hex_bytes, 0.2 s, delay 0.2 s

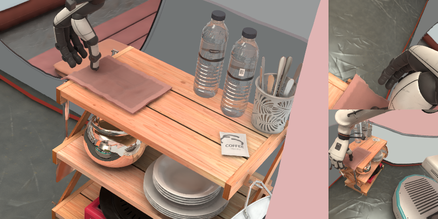R -138 756 1192, 26 96 -10, -77 27 58, 52, tips 21 30 177, 30 103 178, 6 103 178, -18 104 173, -39 107 155. Camera 1273, 6 60 80, 100 -10 0

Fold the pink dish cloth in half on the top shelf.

8008018048117FA8019DD800800800800800800800800800800800800800800800
